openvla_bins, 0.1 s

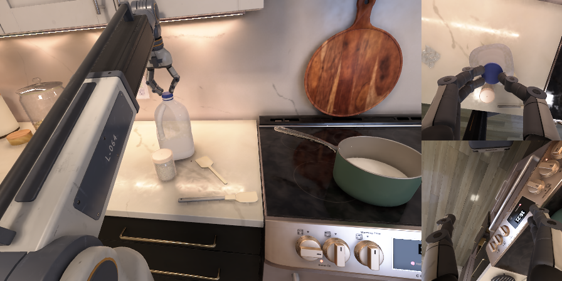R 455 177 261, 8 86 50, -34 -45 83, 126, tips 0 -75 146, 12 74 147, -12 74 147. L -163 -183 761, 9 73 67, 100 -4 -8, 22, tips 0 19 144, 12 -20 146, -12 -20 145. Camera 483, -8 -86 -51

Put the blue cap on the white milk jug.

128 128 128 128 128 128 255 128 128 128 128 128 128 128 128 128 128 128 128 128 128 128 15 128 128 128 128 128 128 128 128 128
